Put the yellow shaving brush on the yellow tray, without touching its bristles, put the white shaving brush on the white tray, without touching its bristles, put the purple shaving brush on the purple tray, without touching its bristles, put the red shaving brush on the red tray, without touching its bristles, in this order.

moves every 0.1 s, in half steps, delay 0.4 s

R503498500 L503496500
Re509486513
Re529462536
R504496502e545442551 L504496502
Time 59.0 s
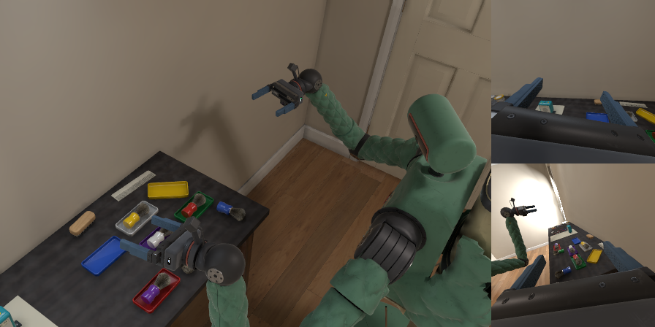C542 R528753604425507435435502576110e644845668 L451724438410507542542530586110e524839386

Re545438551
Re545434548
Re541434544
Re539434541
Re535434536
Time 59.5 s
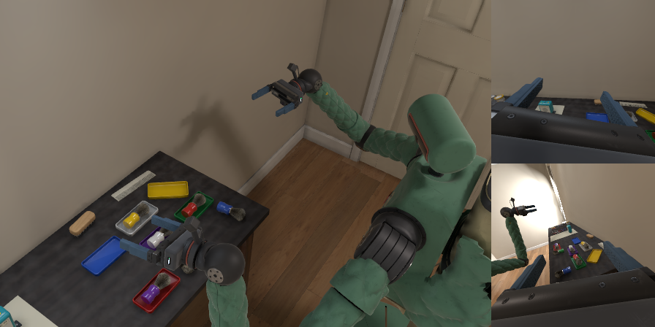C542 R528753604425507435435502576110e650838675 L450724438410507542542530586110e524839386

Re531434532
Re528436529 L504496499
Re527436527
Re523438523
Re520440520
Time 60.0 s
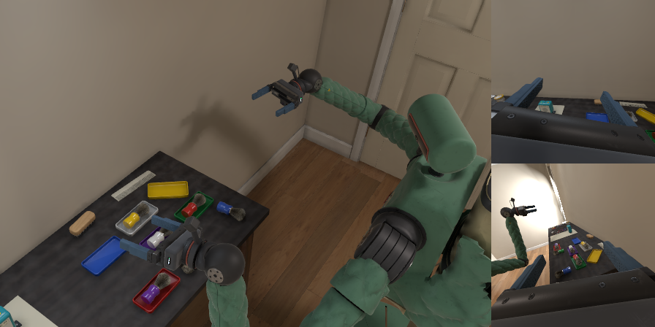C542 R528753604425507435435502576110e662820687 L450724438410507542542530586110e524839386

Re517442517
Re516444515
Re513446512
Re512448511
Re511452509
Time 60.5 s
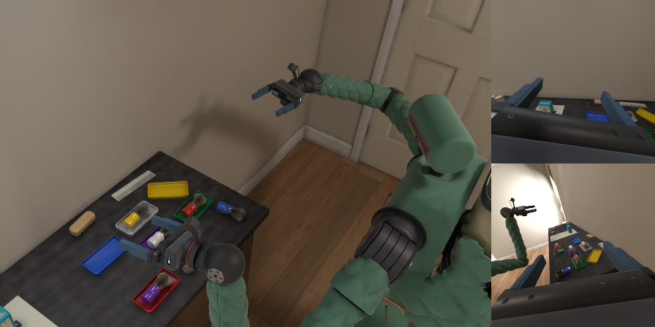C542 R528753604425507435435502576110e670802694 L451724438410507542542530586110e524839386

hold
hold
hold
R501498499500500500491
R493500493
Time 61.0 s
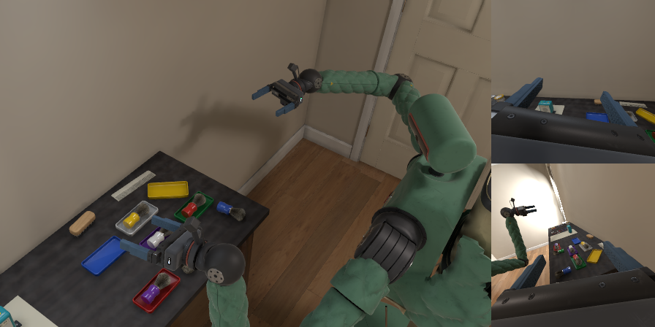C542 R528753604425507435435502576110e675787697 L451724438410507542542530586110e524839386

R480504483501498499482
R455510467504498496500
R434516452506496495492e405486496
R419522441507496493500e387484490
R415524437509494492491e378490483
R416524438510494491500
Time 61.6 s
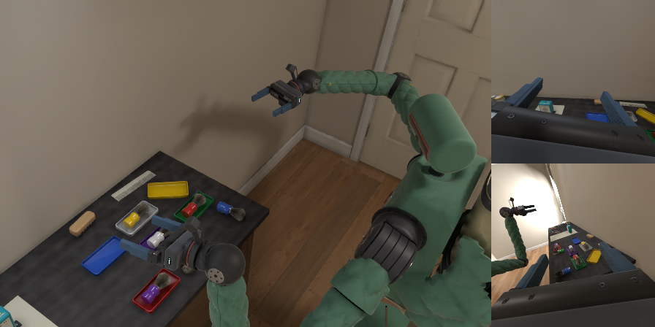C542 R526754602425508434434502575092e672786697 L451724438410507542542530586110e524839386

R416524438512494489491
R413524435513492488500
R415526437513492488500 L504496502
R415524437513492488500e385484455
R415524437513492488500e383482446
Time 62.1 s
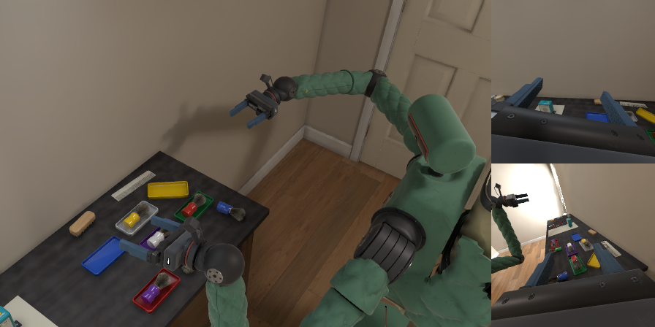C542 R505760588429517432431501572075e645782694 L450724438410507542542530586110e524839386

R416524438513492488500e386480441
R416526438516492488500e389486435
R416526438516492488500e392488430
R419526438515492490500e396488424
R417528440513492491500e399490419
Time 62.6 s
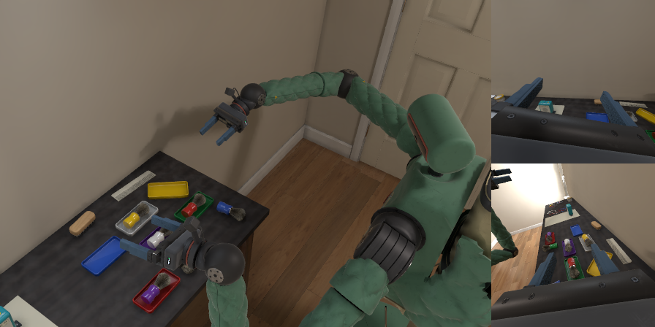C542 R481767571438533429425501566066e614778683 L450724438410507542542530586110e524839386

R417530440515492492500
R416532438515492492500
R419534438515494492500
R420538440512494492500 L503496500
R422544438510496494500
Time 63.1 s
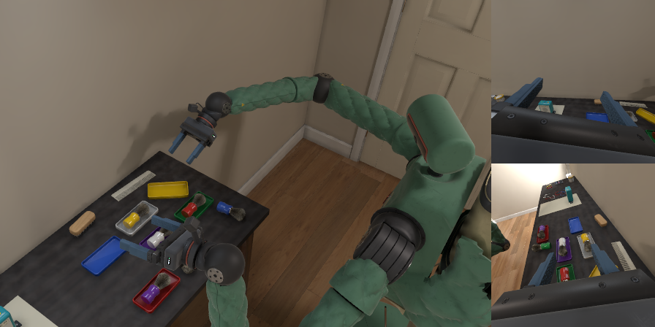C542 R458775555448548430420501560066e587773666 L450724438410507542542530586110e524839386

R430550445509496495500
R441552451507498496500
R458550465504500499500
R477544477503500500500
R491534487
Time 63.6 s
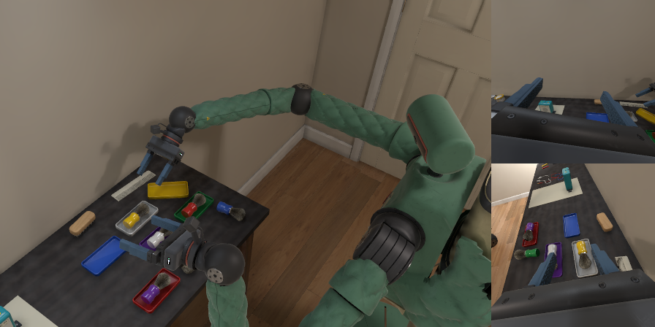C542 R436786538457560433416500554066e566772642 L450724438410507542542530586110e524838385

R498520491
R500508497
hold
hold
hold
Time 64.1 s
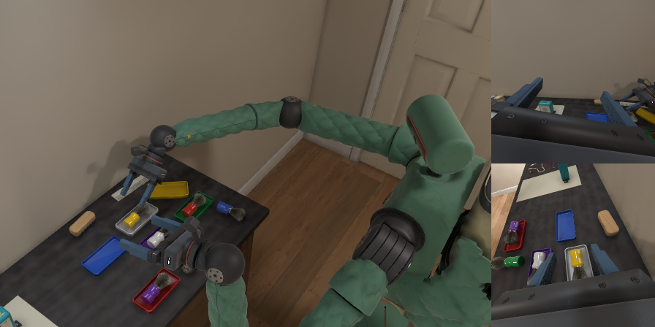C542 R426799529460564434415500553066e557776628 L450724438410507542542530586110e524838385

hold
hold
R505494503
R505492503
hold
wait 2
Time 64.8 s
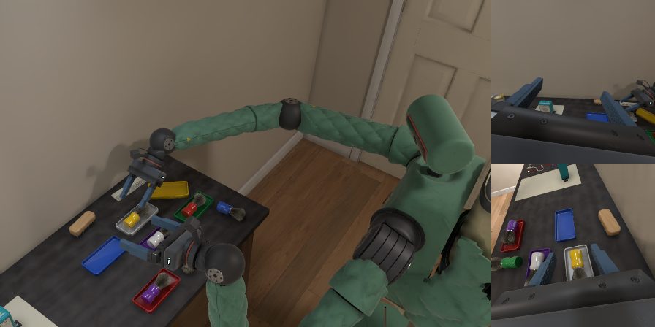C542 R425800528459564434415500553066e557777628 L450724438410507542542530586110e524838385

R506508500
R508522501
R503542495
R498556489
R495558483500502500500
R494546484
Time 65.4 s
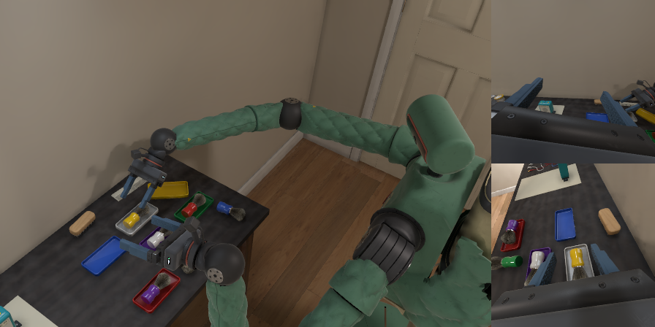C542 R426801529459564434415500553066e557777629 L450724438410507542542530586110e524838385

R497526487
R499516493
R501506499
hold
hold
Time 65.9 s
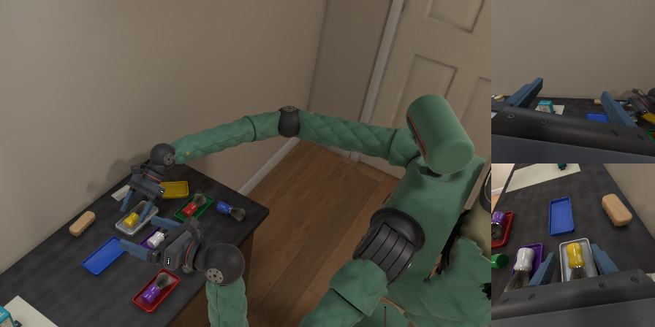C542 R425814526459564435416500554066e557784626 L450724438410507542542530586110e524838385

R503496500500500503460
R503496500500500503460
R503496500500500500460
R503494500500500500460
R503494500500500500490
R503496500500500500490
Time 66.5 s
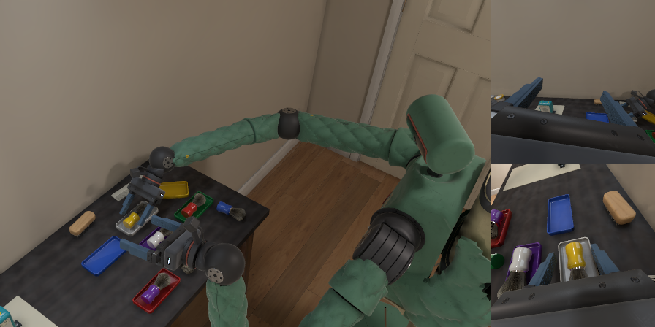C542 R424817525458563435416500554064e557786625 L450724438410507542542530586110e524838385

R503496500500500500490
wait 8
R504482502
R505466503
R508440509500502500500
R512424516500508500500
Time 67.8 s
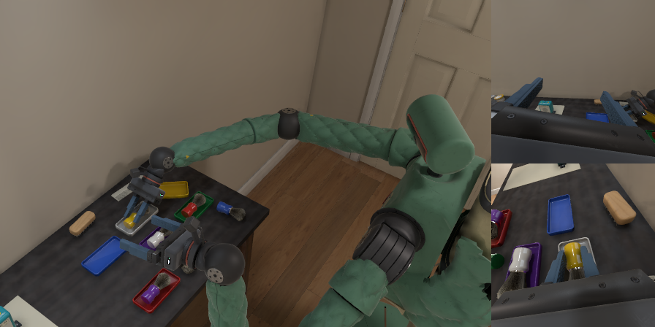C542 R424817525458563435416500554028e557786625 L450724438410507542542530586110e524838385

R522420534500518500500
R532432549500530500500
R536450559499536501500e533430562
R536468559500538500500e536434556
R535482557500536500500e530442543
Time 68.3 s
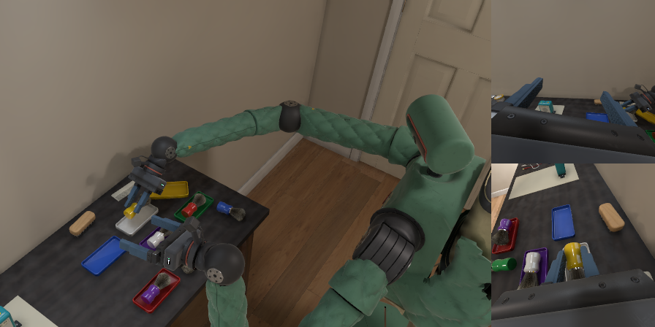C542 R425804527456563436418500557029e557780628 L450724438410507542542530586110e524838385

R533488556500536500500e532452539
R535494560500538500500e528466534
R537498560500538500500e528476531
R537502560500538500500 L506494500
R536508562500538497500
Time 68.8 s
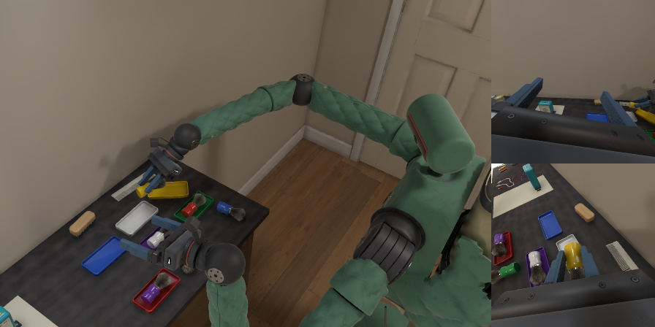C542 R434795542438563454440500580029e567761644 L450724438410507542542530586110e524838385

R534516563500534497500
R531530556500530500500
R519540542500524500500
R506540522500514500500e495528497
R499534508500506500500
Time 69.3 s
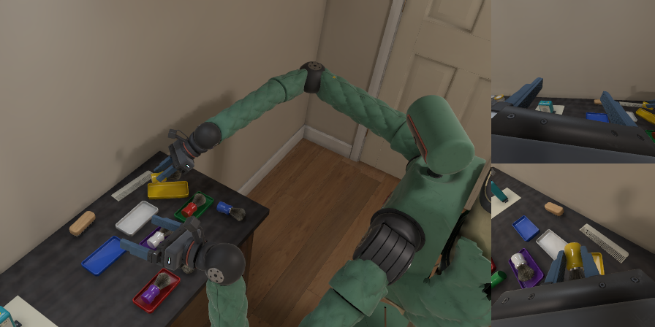C542 R443796558426563477470500596029e577754655 L451724438410507542542530586110e524838385

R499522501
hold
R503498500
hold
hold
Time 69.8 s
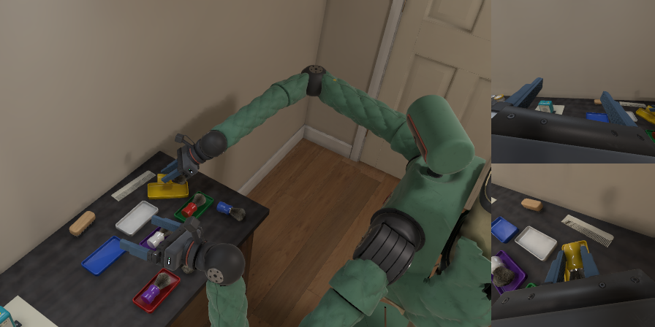C542 R445807565423563488485500599029e579760659 L450724438410507542542530586110e524838385

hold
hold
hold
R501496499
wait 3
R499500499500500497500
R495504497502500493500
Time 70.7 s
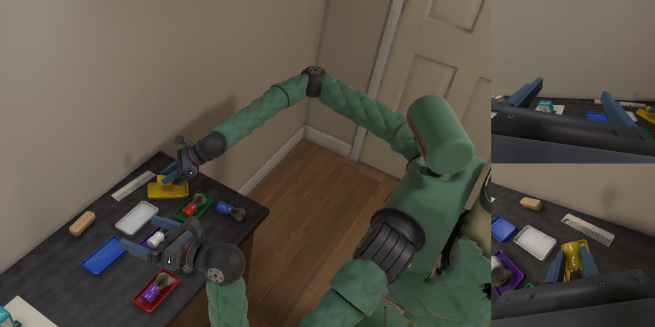C542 R445807565423563488485500599029e579761658 L451724438410507542542530586110e524838385

R493510495502500485500
R493514495504500478500
R496514498504502475500
R497516497503500476500
R497518500503500482500
R494520500502500490500
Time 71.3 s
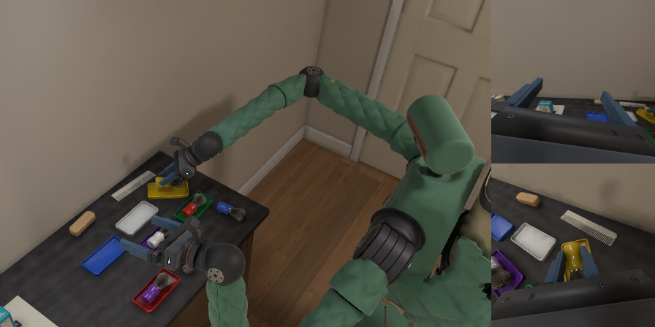C542 R443810564429569489485500599029e577759656 L451724438410507542542530586110e524838385

R496516498
R499512499500500500527
hold
R503500500
Re491500490
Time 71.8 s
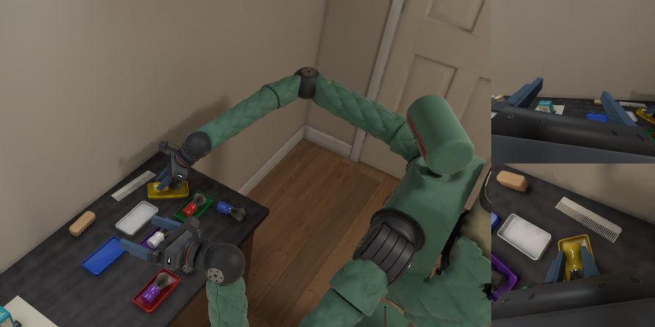C542 R441815564440580491485500599029e572757650 L451724438410507542542530586110e524838385

hold
hold
hold
hold
hold
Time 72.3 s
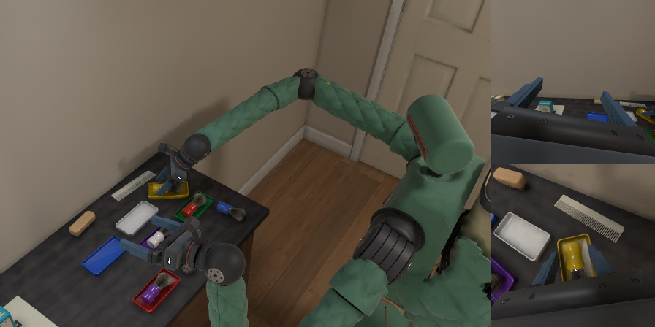C542 R441817564440580491485500599056e571758649 L451724438410507542542530586110e524838385

hold
hold
hold
R504496502
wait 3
R507486502500500500503
R513472502500500500504
R521448503
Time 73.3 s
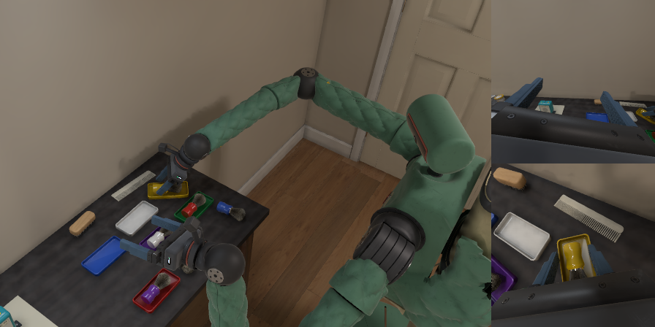C542 R441817564440580491485500599056e571757649 L451724438410507542542530586110e524838386

R529430496501496501500
R531420478500486506500
R531426454498476507504
R522444435497470508500
R515462420497468508500e483504481
R509480417495466510500e476518476
